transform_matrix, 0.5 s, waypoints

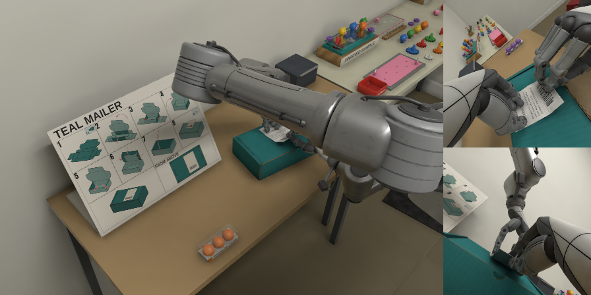R 536 -1 96, 84 1 -54, 54 1 84, 0, tips 17 43 134, 25 55 135, 6 57 135, -11 52 131. L 616 13 85, -1 11 -99, -11 99 11, 19, tips 16 -33 134, 25 -67 135, 6 -68 135, -11 -70 131. Base. Camera -121 698 916, 61 -41 -68, -56 -83 0
right matrix: -0.015 0.540 0.842 0.536 1.000 0.006 0.014 -0.001 0.003 0.842 -0.540 0.096; gripper: 0.000; thumb: 0.017 0.043 0.134; index: 0.025 0.055 0.135; middle: 0.006 0.057 0.135; ring: -0.011 0.052 0.131
left matrix: -0.993 -0.114 -0.008 0.616 -0.115 0.988 0.105 0.013 -0.004 0.105 -0.994 0.085; gripper: 0.019; thumb: 0.016 -0.033 0.134; index: 0.025 -0.067 0.135; middle: 0.006 -0.068 0.135; ring: -0.011 -0.070 0.131
base: 0.000 0.000 0.000

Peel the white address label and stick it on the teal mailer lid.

right matrix: -0.015 0.540 0.841 0.537 1.000 0.006 0.014 -0.002 0.002 0.841 -0.540 0.096; gripper: 0.004; thumb: 0.016 0.038 0.134; index: 0.025 0.060 0.135; middle: 0.006 0.060 0.135; ring: -0.011 0.056 0.131
left matrix: -0.993 -0.114 -0.012 0.616 -0.115 0.987 0.114 0.014 -0.001 0.115 -0.993 0.079; gripper: 0.023; index: 0.026 -0.073 0.136; middle: 0.007 -0.072 0.137
